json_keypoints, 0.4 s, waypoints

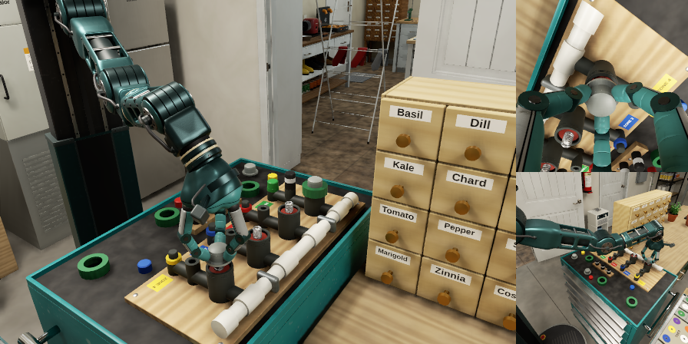R 724 -45 98, 0 0 -100, -95 -31 0, 27, tips 0 -22 151, 18 10 152, -19 11 152. Base. Camera 1226 -330 504, -73 54 -42, 61 79 -4
{"arm": {"points": [724.0, -44.9, 217.6, 746.4, -37.8, 97.6, 701.7, -52.4, 97.6], "thumb": [0.0, -22.1, 151.4], "index": [18.2, 10.5, 151.7], "middle": [-19.4, 11.2, 151.7]}, "base": [0.0, 0.0, 0.000]}

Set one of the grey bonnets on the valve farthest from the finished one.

{"arm": {"points": [723.8, -45.2, 203.3, 739.3, -40.4, 83.3, 708.6, -50.5, 83.3], "thumb": [0.0, -9.3, 145.5], "index": [0.6, 0.5, 142.1], "middle": [-1.9, 1.3, 142.6]}}
